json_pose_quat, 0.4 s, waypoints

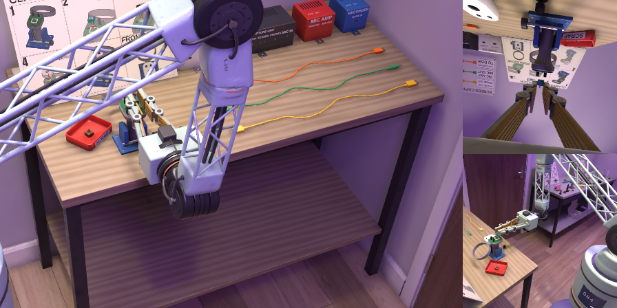R 295 -540 162, 100 0 0, 0 100 0, 16. Base. Camera -1044 -52 1342, 63 -36 -69, -43 -90 7
{"arm": {"position": [0.295, -0.540, 0.162], "rotation": [0.708, 0.001, 0.706, 0.000], "gripper": 0.016}, "base": [0.000, 0.000, 0.000]}

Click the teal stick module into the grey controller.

{"arm": {"position": [0.301, -0.539, 0.149], "rotation": [0.706, -0.002, 0.708, 0.000], "gripper": 0.000}}
